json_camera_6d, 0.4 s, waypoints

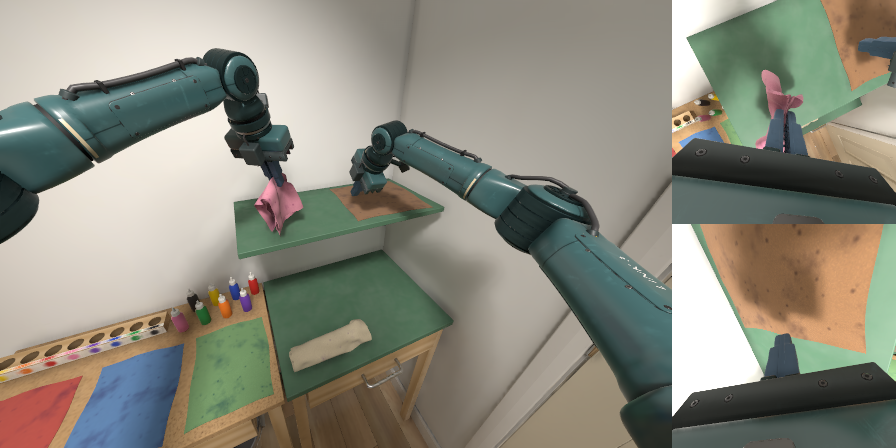R 57 -96 663, -28 43 86, 30 89 -35, 0. L -133 -98 500, 11 58 81, 97 13 -22, 4. Base. Head -12 30. Camera 1461, 0 -87 -50
{"right": {"position": [0.057, -0.096, 0.663], "rotation": [0.913, -0.162, 0.373, 0.299, 0.890, -0.345], "gripper": 0.000}, "left": {"position": [-0.133, -0.098, 0.500], "rotation": [0.226, -0.807, 0.546, 0.968, 0.125, -0.216], "gripper": 0.004}, "base": [0.000, 0.000, 0.000], "head": [-0.209, 0.525]}

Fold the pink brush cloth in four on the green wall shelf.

{"right": {"position": [0.057, -0.096, 0.663], "rotation": [0.914, -0.162, 0.373, 0.299, 0.890, -0.345], "gripper": 0.000}, "left": {"position": [-0.142, -0.092, 0.488], "rotation": [0.455, -0.760, 0.464, 0.865, 0.252, -0.434], "gripper": 0.004}, "base": [0.000, 0.000, 0.000], "head": [-0.209, 0.526]}
